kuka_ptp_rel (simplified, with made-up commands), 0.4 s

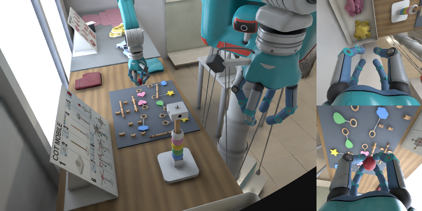R joints 62 77 -89 117 -104 61 -60, 360 -358 199, 0 0 -100, 45 -90 0, 24, tips 0 -18 122, 19 0 122, 0 19 122, -19 0 122. L joints 96 39 -70 43 -86 103 -65, 604 256 496, 0 0 -100, 0 -100 0, 30, tips 0 22 123, 22 0 123, 0 -22 123, -22 0 123. Torso joints 636. Base. Camera 946 348 771, -55 -56 -62, -68 73 -6

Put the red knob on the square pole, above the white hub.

R: PTP_REL {A1 10.60, A2 -10.49, A3 2.84, A4 -1.21, A5 6.65, A6 9.33, A7 -17.16}
R: GRIP(9.4)
L: PTP_REL {A1 0.12, A2 0.01, A3 0.01, A4 -0.03, A5 0.02, A6 0.11, A7 0.01}
L: GRIP(30.2)
SET_torso({t1 -1.1})
